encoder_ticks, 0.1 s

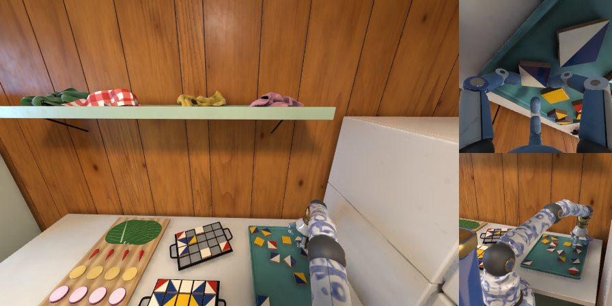R joints 17 71 -12 39 27 65 -140, 714 -185 23, 19 17 -97, -35 93 9, 44, tips 0 -34 136, 25 16 132, -23 13 131. Torso joints 503. Base. Camera 33 154 767, 93 3 -35, 4 -100 0
2238,2855,1911,2495,2355,2789,450,44,0,-34,136,25,16,132,-23,13,131,503,0,0,2048

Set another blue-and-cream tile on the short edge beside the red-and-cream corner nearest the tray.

2234,2838,1911,2503,2352,2797,455,25,0,-28,134,19,10,129,-18,10,128,503,0,0,2048
